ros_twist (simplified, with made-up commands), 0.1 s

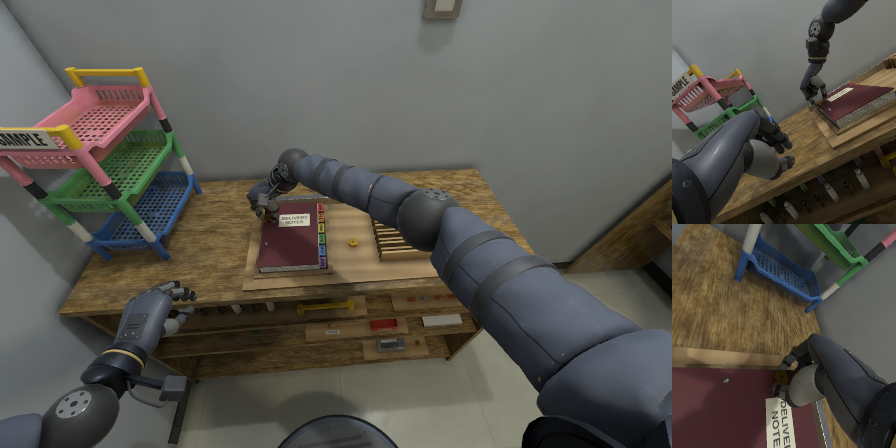R 661 108 63, 0 0 -100, 54 84 0, 10, tips 14 29 124, 17 63 126, 7 45 70, -10 42 61, -22 40 55. L 406 248 102, 55 -14 -82, -83 4 -56, 8, tips 15 -35 124, 21 -58 126, 4 -58 125, -12 -59 122, -28 -61 109. Base. Head -8 48. Camera 128 -10 612, 66 -9 -75, -13 -99 0

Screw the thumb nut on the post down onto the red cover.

right_twist: {linear: {x: 0.000, y: 0.000, z: 0.000}, angular: {x: 0.00, y: 0.00, z: 0.00}}
right_gripper: {position: 0.012}
right_thumb: {thumb_x: 0.003, thumb_y: -0.033, thumb_z: -0.009}
right_index: {index_x: 0.002, index_y: 0.026, index_z: -0.008}
right_middle: {middle_x: 0.000, middle_y: 0.000, middle_z: 0.000}
right_ring: {ring_x: 0.000, ring_y: 0.000, ring_z: 0.000}
right_little: {little_x: 0.000, little_y: 0.000, little_z: 0.000}
left_twist: {linear: {x: 0.000, y: 0.000, z: 0.000}, angular: {x: 0.00, y: 0.00, z: 0.00}}
left_gripper: {position: 0.008}
left_thumb: {thumb_x: 0.000, thumb_y: 0.000, thumb_z: 0.000}
left_index: {index_x: 0.000, index_y: 0.000, index_z: 0.000}
left_middle: {middle_x: 0.000, middle_y: 0.000, middle_z: 0.000}
left_ring: {ring_x: 0.000, ring_y: 0.000, ring_z: 0.000}
left_little: {little_x: 0.000, little_y: 0.000, little_z: 0.000}
cmd_vel: {linear: {x: 0.000, y: 0.000}, angular: {z: 0.00}}
head: {pan: 0.00, tilt: 0.00}
